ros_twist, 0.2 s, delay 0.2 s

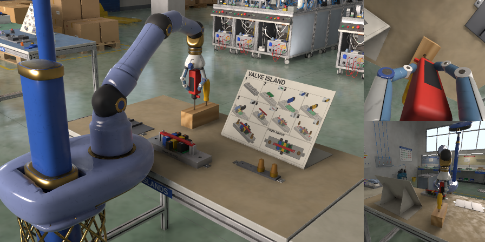R 627 160 178, 1 0 -100, -4 100 0, 40, tips 0 -25 145, 27 15 146, -25 14 146. Base. Camera -696 -1105 716, 65 67 -36, 71 -70 0

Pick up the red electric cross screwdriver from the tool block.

twist: {linear: {x: -0.082, y: -0.031, z: 0.148}, angular: {x: 0.00, y: -0.01, z: -0.18}}
gripper: {position: 0.025}
thumb: {thumb_x: 0.000, thumb_y: 0.000, thumb_z: 0.000}
index: {index_x: 0.000, index_y: 0.000, index_z: 0.000}
middle: {middle_x: 0.000, middle_y: 0.000, middle_z: 0.000}
cmd_vel: {linear: {x: 0.000, y: 0.000}, angular: {z: 0.00}}
